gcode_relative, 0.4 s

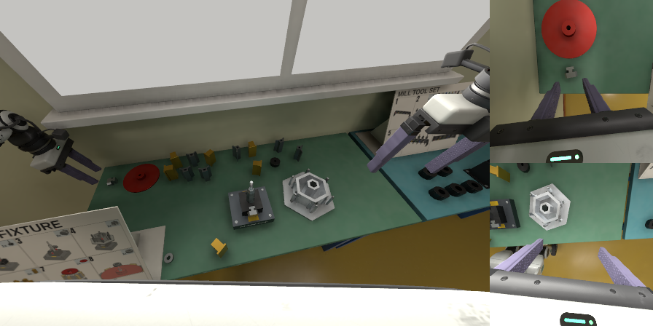R 379 -365 297, 0 0 -100, 0 -100 0, 128. L 490 590 73, 6 -16 -98, -94 -34 0, 52. Base. Head 1 52. Camera 145 1 600, 62 1 -79, 2 -100 0

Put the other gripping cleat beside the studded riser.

T2 G91 G1 X2.3 Y-8.6 Z-39.1 A-0.1 B0.0 C1.3 S51.7
